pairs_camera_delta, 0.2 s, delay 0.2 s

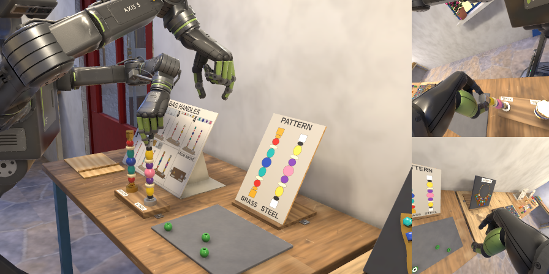R 17 -96 872, -2 96 28, 97 9 -22, 20, tips 15 22 125, 15 72 125, 6 43 73, -10 40 66, -21 39 59. L -163 6 1140, 0 96 28, 32 -27 91, 9, tips 18 -29 124, 16 -60 125, 7 -45 63, -10 -43 56, -22 -41 51. Base. Camera 547, 2 -96 -27

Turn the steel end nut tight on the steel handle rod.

R: position x=+0 y=+0 z=+0 thumb thumb_x=+0 thumb_y=+0 thumb_z=+0 index index_x=+0 index_y=+0 index_z=+0 middle middle_x=+0 middle_y=+0 middle_z=+0 ring ring_x=+0 ring_y=+0 ring_z=+0 little little_x=+0 little_y=+0 little_z=+0 | L: position x=-1 y=+3 z=-1 rotation rx=-0.7 ry=+45.3 rz=+13.5 grip=-9 thumb thumb_x=-3 thumb_y=-16 thumb_z=-5 index index_x=+2 index_y=+11 index_z=-4 middle middle_x=+0 middle_y=+0 middle_z=+0 ring ring_x=+0 ring_y=+0 ring_z=+0 little little_x=+1 little_y=+1 little_z=+1 | base forward=+0 left=+0 turn_left=+0.0
